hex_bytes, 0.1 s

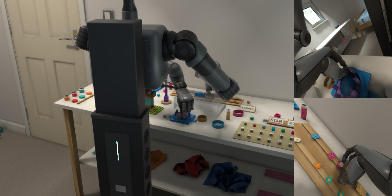R 348 708 1775, -1 100 1, 20 -1 98, 12, tips 17 27 108, 26 66 109, 6 44 74, -13 40 67. L 165 685 1438, 5 98 -21, -34 22 91, 0, tips 17 -36 124, 24 -55 125, 6 -45 63, -14 -43 56. Base. Camera 725, -1 38 93, 100 3 0

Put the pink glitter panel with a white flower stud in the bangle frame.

80880D8067FF80080EE05800800800800800800800800800800800800800800800800800800FFF800800800800800800800800800800800800800800800
